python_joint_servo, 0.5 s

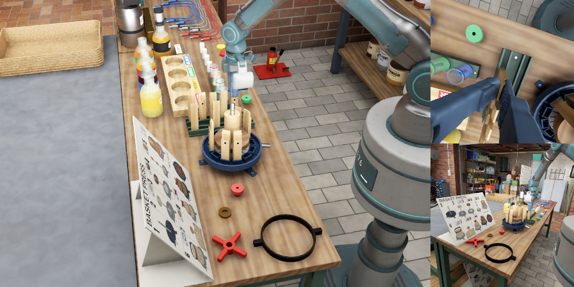R joints 41 53 85 0 42 -47, 511 -410 123, 0 0 -100, -12 99 0, 7. Torso joints 284. Camera 700 940 1034, -7 -76 -65, -100 9 -1
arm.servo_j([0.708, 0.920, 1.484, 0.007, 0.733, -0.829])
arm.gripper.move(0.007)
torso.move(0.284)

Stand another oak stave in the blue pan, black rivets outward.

arm.servo_j([0.695, 0.813, 1.556, 0.008, 0.766, -0.877])
arm.gripper.move(0.000)
